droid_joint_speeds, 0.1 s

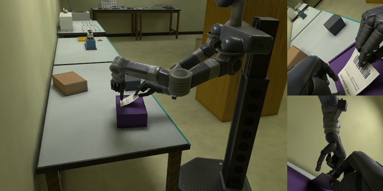R joints -8 49 -87 83 136 78 -87, 520 164 133, 80 17 -57, 56 11 82, 0, tips 15 42 123, 17 53 125, 7 45 63, -10 43 56, -22 42 50. L joints 38 84 -82 56 112 -74 -62, 600 192 130, 0 0 -100, -26 97 0, 13, tips 15 -27 124, 16 -66 125, 6 -43 74, -10 -41 66, -21 -39 60. Torso joints 534. Base. Camera 338 1362 677, 11 -90 -41, -99 -13 2

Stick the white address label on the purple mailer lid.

[0.03, -0.15, -0.14, -0.08, -0.17, 0.03, 0.17, 1.00, 0.000, 0.000, 0.000, 0.000, 0.000, 0.000, 0.000, 0.000, 0.000, 0.000, 0.000, 0.000, 0.000, 0.000, 0.000, 0.03, -0.04, -0.27, 0.00, 0.15, 0.21, -0.13, 0.87, 0.000, 0.000, 0.000, 0.000, 0.000, 0.000, 0.000, 0.000, 0.000, 0.000, 0.000, 0.000, 0.000, 0.000, 0.000, -0.004, 0.000, 0.000, 0.00]
